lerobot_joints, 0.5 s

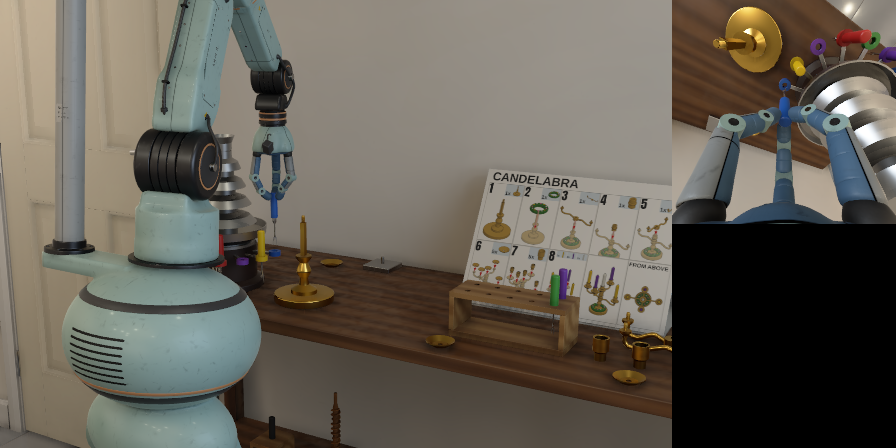R joints -13 13 118 -2 44 -73, 396 91 217, -1 -1 -100, 4 100 -1, 9, tips 0 -12 146, 12 7 146, -10 6 146. Torso joints 304. Base. Camera -1218 -1047 626, 83 50 -24, 52 -85 0
{"j1.pos": -13.0, "j2.pos": 13.3, "j3.pos": 117.7, "j4.pos": -2.3, "j5.pos": 43.8, "j6.pos": -73.3, "grip.pos": 7, "thumb_x.pos": 0.0, "thumb_y.pos": -12.0, "thumb_z.pos": 145.9, "index_x.pos": 12.4, "index_y.pos": 7.1, "index_z.pos": 145.7, "middle_x.pos": -10.4, "middle_y.pos": 5.9, "middle_z.pos": 145.7, "t1.pos": 303.6, "forward.pos": 0.0, "left.pos": 0.0, "turn_left.pos": 0.0}

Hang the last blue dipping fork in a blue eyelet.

{"j1.pos": -13.0, "j2.pos": 13.4, "j3.pos": 118.2, "j4.pos": -1.5, "j5.pos": 42.8, "j6.pos": -74.2, "grip.pos": 0, "thumb_x.pos": 0.0, "thumb_y.pos": 1.7, "thumb_z.pos": 138.6, "index_x.pos": -3.9, "index_y.pos": -2.7, "index_z.pos": 135.6, "middle_x.pos": 6.2, "middle_y.pos": -2.8, "middle_z.pos": 134.9, "t1.pos": 303.7, "forward.pos": 0.0, "left.pos": 0.0, "turn_left.pos": 0.0}
